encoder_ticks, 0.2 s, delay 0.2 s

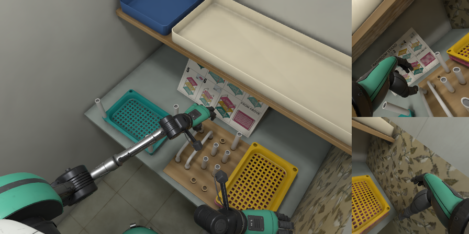R joints 13 13 -37 125 -42 -111 70, 420 -168 323, 30 -19 -94, 56 -76 33, 96, tips 15 -12 123, 21 106 124, 4 106 125, -13 107 122, -28 104 102. L joints 19 15 -17 85 6 -44 15, 606 185 193, 33 -2 -94, -94 7 -33, 47, tips 15 -15 124, 24 -78 125, 6 -78 125, -10 -40 66, -21 -39 59. Torso joints 415. Camera 170 -72 1094, 36 34 -87, 68 -73 0
2191,2194,1628,3465,1571,780,2843,96,15,-12,123,21,106,124,4,106,125,-13,107,122,-28,104,102,2264,2216,1853,3015,2116,1546,2224,47,15,-15,124,24,-78,125,6,-78,125,-10,-40,66,-21,-39,59,415

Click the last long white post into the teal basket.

2192,2196,1635,3460,1578,787,2845,96,15,-12,123,21,106,124,4,106,125,-13,107,122,-28,104,102,2439,2167,1700,2782,2176,1649,2224,47,15,-16,124,24,-78,125,6,-78,125,-10,-40,66,-21,-39,59,415
